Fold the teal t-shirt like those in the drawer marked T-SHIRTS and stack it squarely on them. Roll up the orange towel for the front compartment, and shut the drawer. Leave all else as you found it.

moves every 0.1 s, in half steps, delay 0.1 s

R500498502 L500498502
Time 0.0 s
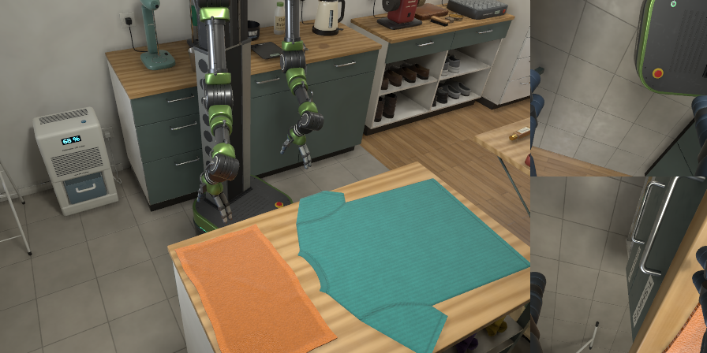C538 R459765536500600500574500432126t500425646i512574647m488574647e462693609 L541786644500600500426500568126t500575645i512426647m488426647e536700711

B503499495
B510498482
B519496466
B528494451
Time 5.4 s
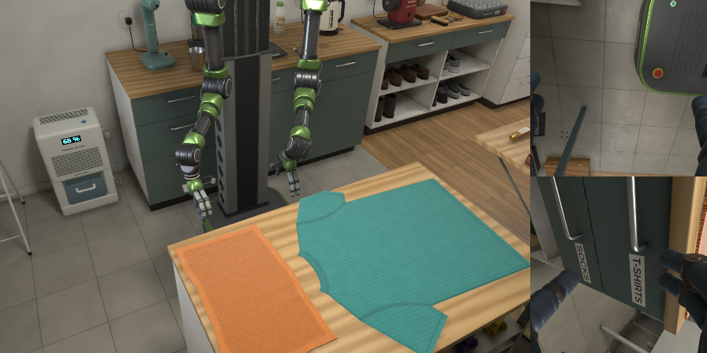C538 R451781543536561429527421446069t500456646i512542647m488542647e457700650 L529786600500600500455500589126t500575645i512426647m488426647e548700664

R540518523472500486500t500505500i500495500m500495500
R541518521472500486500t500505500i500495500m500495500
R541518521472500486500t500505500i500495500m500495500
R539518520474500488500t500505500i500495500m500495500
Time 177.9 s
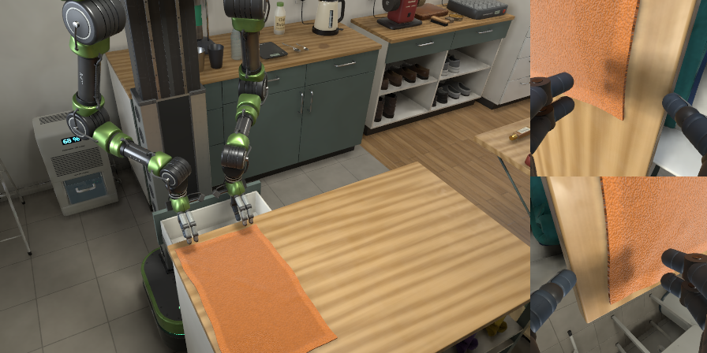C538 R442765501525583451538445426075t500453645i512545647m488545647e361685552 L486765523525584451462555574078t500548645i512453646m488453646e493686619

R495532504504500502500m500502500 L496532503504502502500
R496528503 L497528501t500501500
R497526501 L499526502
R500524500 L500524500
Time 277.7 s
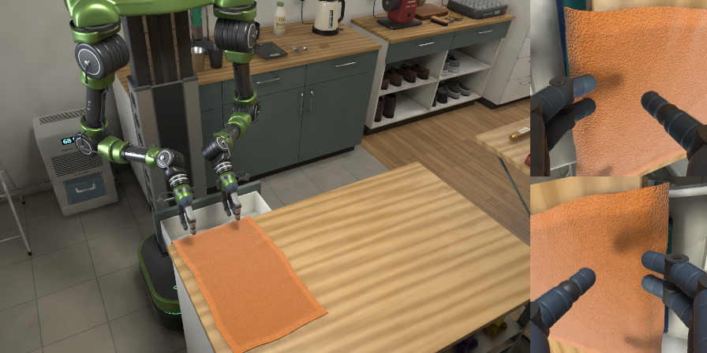C538 R443761508519591463459541581040t500471645i512528647m488528647e348722579 L479761526519591463541458419039t500529646i512472647m488473647e486724642

R483522534491500495500 L484522532491500495500
R488522523491500495500m500501500 L488522523491500495500t500501500i500499500m500499500
R493522514491500495500 L494524515489500495500
R496522507488500494500t500499500i500501500 L495524509489500495500
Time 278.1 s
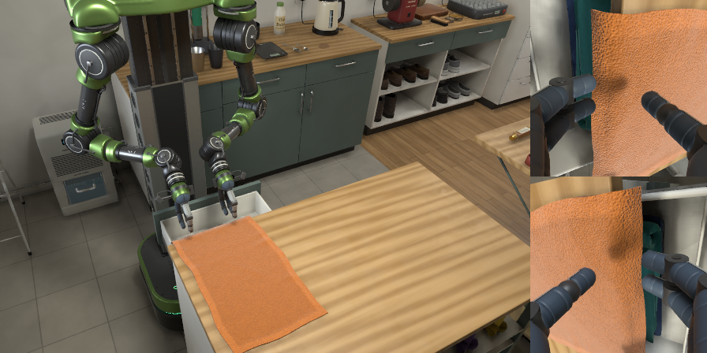C538 R440764513521588458461547579040t500471645i512528647m488528647e340719577 L476764531521588458540453421040t500529646i512472647m488472647e492722647

R497522505485500494500 L497522505488500494500
R498522504486500493500m500501500 L498522504486500493500m500499500
R498522504486500493500 L499522502486500493500
R499520502486498493500 L499522502486500493500
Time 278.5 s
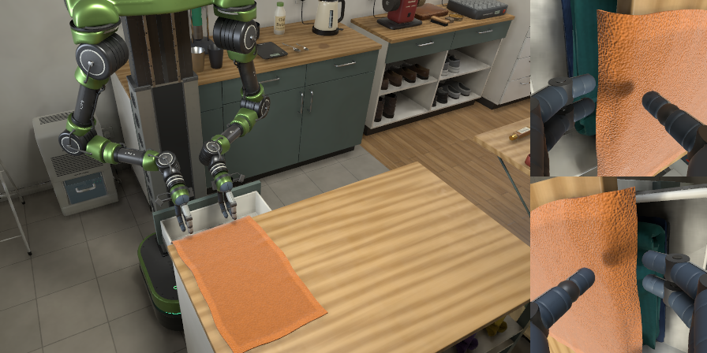C538 R440768514524584452462554575041t500470645i512529647m488529647e337718575 L476768532525584451538445425041t500530646i512472647m488471647e495721648

R499514502
hold
R499502502498500499500
hold
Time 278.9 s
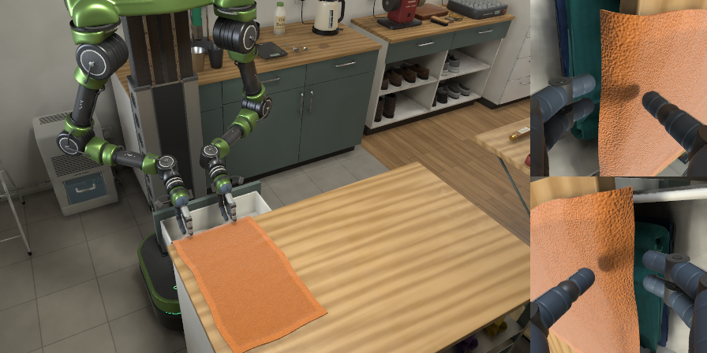C538 R440770514527581447463559572042t500470645i512529647m488529647e336717573 L476770532527581447536441428041t500530646i512472647m488471647e497721647

R500500500
hold
hold
L500500500
R501500498 L501500498
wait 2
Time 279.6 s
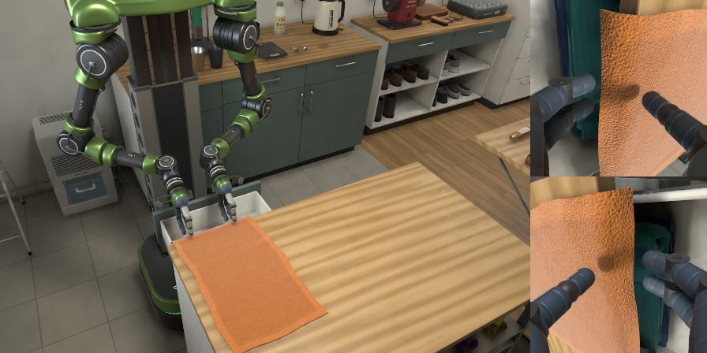C538 R440770514527581447463559572042t500470645i512529647m488529647e336717573 L476771532527581447536441428041t500530646i512472647m488471647e497721647

L500500500
hold
hold
R500510500489500495500t500499500i500501500m500501500 L500510500488500494500t500501500i500499500m500499500
R500518500477500488500t500498500i500502500 L500518500475500487500t500502500i500498500
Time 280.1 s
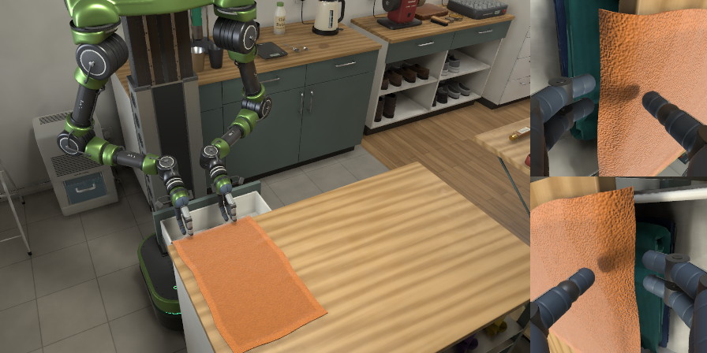C538 R440770513527580447464559572042t500470645i512529647m488529647e336717573 L476771532527580447536441428041t500530646i512472647m488471647e497721647

R500522500468500484500 L500522500468500484500
R503518499464500482500t500500501i500500499 L501518498465502484500t500500499i500499500
R504512497472500485500t500501500i500499500 L500512496471502487500
R505506494479500489500i500499500m500499500 L502506492480502492500t500498500i500502500m500502500
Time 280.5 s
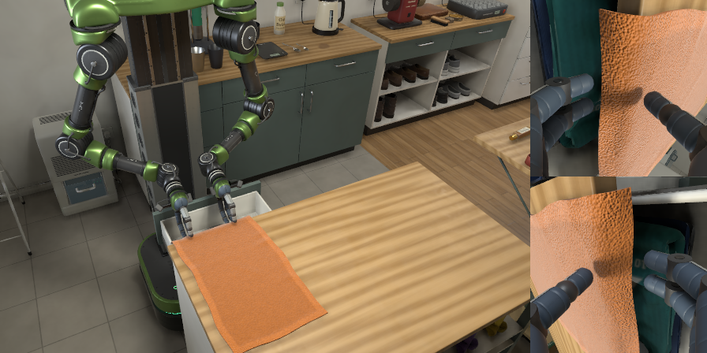C538 R440774513533568434469574560044t500469646i512530646m488530647e336718569 L476774531533567434530426440043t500531645i512470647m488470647e499721645

R507502490486500493500i500499500 L504504488486500493500t500499500i500501499m500501499
R508500488489500495500t500501500 L508502488489500495500t500501500
R506500488491500495500t500504499i500497499m500497499 L508502488489500495500t500497499i500504499m500504499
R505500489491500495500t500503500i500497500m500497500 L505500491491500495500t500497500i500503500m500503500
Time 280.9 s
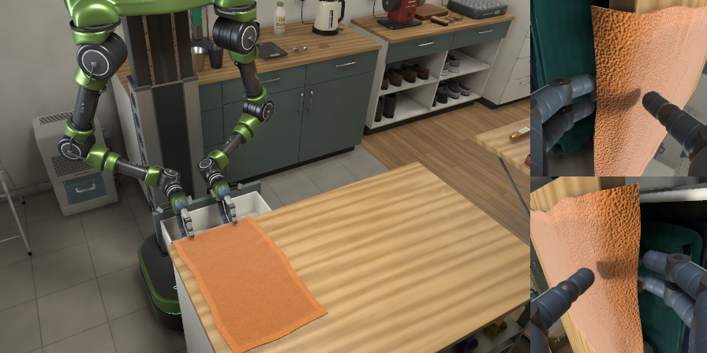C538 R441774511536560429473580554042t500470646i512529647m488529647e338719568 L477774529536560428527420447041t500530645i512471646m488472646e498722643

Ri500498500m500498500 Li500501500m500501500
Rt500505499i500496500m500496500 L502498496i500502501m500502501
R500498500t500501500i500500501m500499500 Li500501500m500501500
R500496500t500503500i500498500m500497500 L500496500t500496499i500504499m500504499
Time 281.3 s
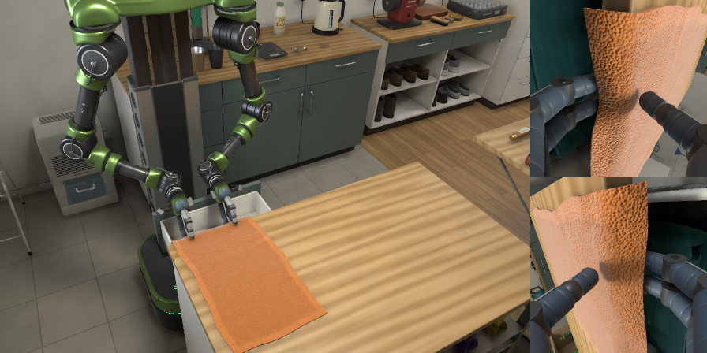C538 R442774510537557427474582551034t500475645i512526646m488526646e339719569 L478774528537557426526418449036t500527645i512474647m488474647e497722643

Ri500497500m500497500 L500496500t500498500i500501500m500501500
R500494500i500498500m500499500 L500494500t500497500i500502500m500502500
R500494500502500501500t500505499i500495499m500496499 Li500502501m500502501
R500494500t500504500i500495500m500496500 L502494501502500501500t500496500i500504500m500504500
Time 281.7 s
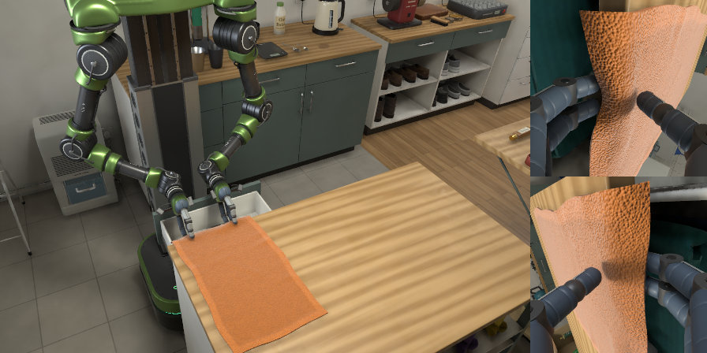C538 R442773510537557427474582551030t500476645i512524647m488523646e339719569 L478773528537557426526418449031t500524645i512476646m488476646e497722643

R499494502t500504500 L501494503i500505500m500504500
Rt500503501i500496501m500496501 Lt500496500i500505500m500505500
R498494504t500504500i500495500m500496500 L498494504t500496500i500505500m500505500
R498494504502500501500t500504500i500495500m500495500 L497494505502500501500i500505500m500505500
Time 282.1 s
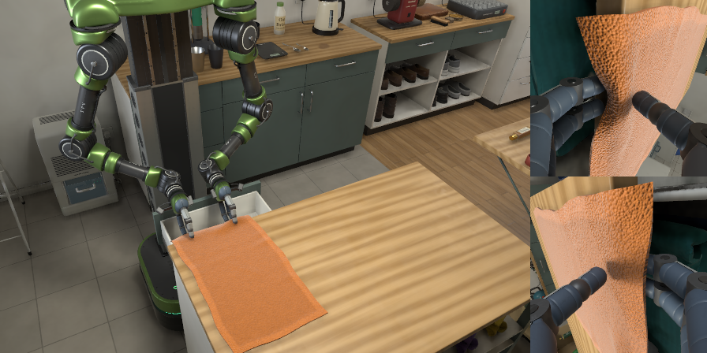C538 R442772510537558427474582552020t500481645i512519647m488519647e339719569 L478773528536558427526418449022t500520645i512481647m488481647e497722644

R497494505t500505500i500495500m500495500 L497494505t500496500i500505500m500505500
R497496505t500504500i500495500m500495500 L497496505t500496500i500505500m500505500
R497496505t500504500i500495500m500495500 L498496504i500505500m500505500
Rt500502499i500498499m500498499 Lt500496501m500504500
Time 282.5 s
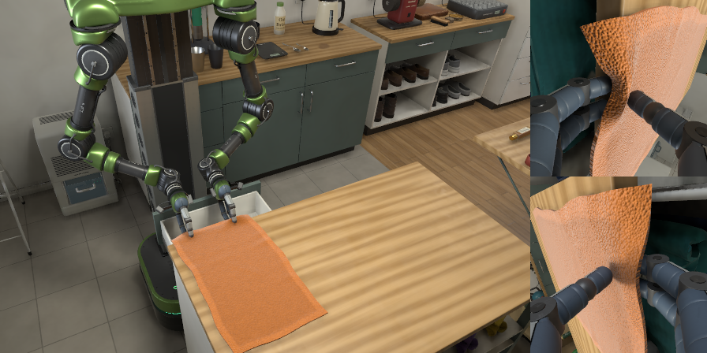C538 R441772511536559428474581552009t500486645i512513647m488513647e338719568 L477772529536558427526419448012t500516645i512487647m488487647e498722644

Rt500505498i500496498m500496498 L499498502t500496501
Rt500508497i500494498m500494498 Lt500499499i500502499
R500498500502500501500i500494498 Lt500495497i500506498m500505498
Lt500492496i500508497m500508497
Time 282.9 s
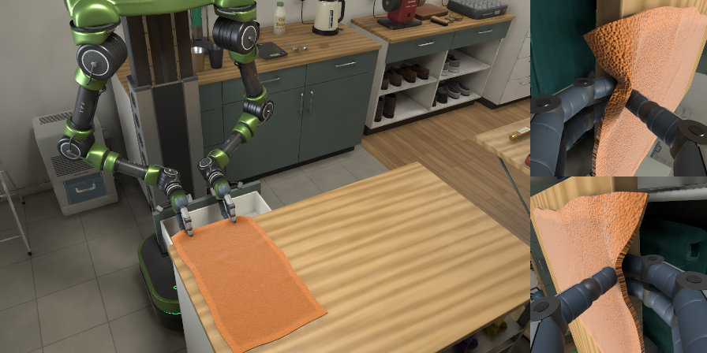C538 R441771511536559428474581552000t500491644i512508645m488509645e338719568 L477772529536558427526419448006t500512645i512490646m488490647e499721644

Li500507498
R499500502t500505498 Lt500497500i500504500m500503500
Rm500496499 Lm500502500
Li500503499
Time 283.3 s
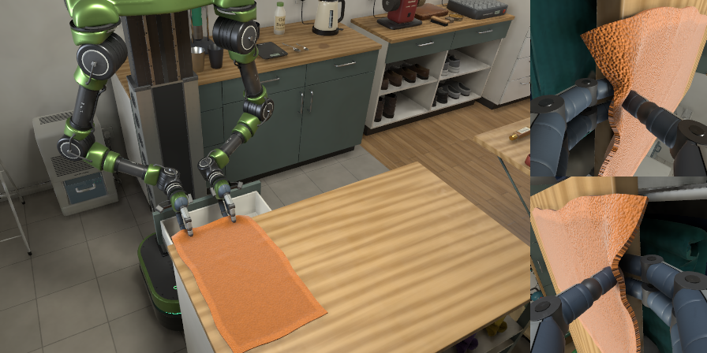C538 R441771511536559428473581553000t500492644i512508645m488509645e338719568 L477772529536558427526419448001t500510644i512492646m488493646e499721644

Li500504499m500503499
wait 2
Lt500496499
R501498498504500502500 L503496499505500503500
R505492498512500506500 L505492498514500507500i500504498m500504499
R508486497521500511500 L508486497523500512500t500496498i500505498
R510482498527500514500 L511482497527500514500
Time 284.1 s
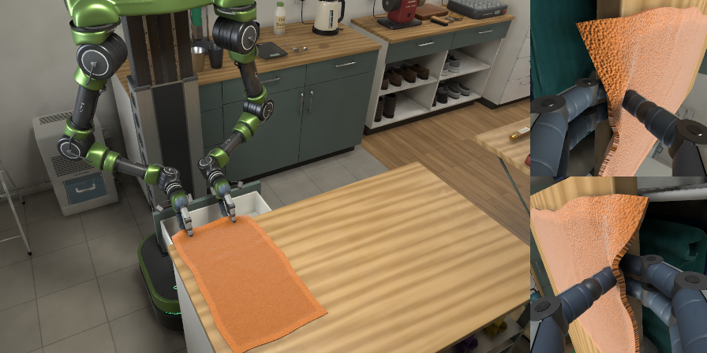C538 R441771511535561429472579555000t500492644i512508645m488508646e337718569 L477771529536561429527421446001t500510645i512492647m488492646e499721645

R511480497528500515500 L511480497528500515500
R511480497528500515500 L512480495528500515500
R512478495530500515500 L512480495528500515500t500495498i500506498m500505498
R512478495532500516500 L513478493532500516500t500494498
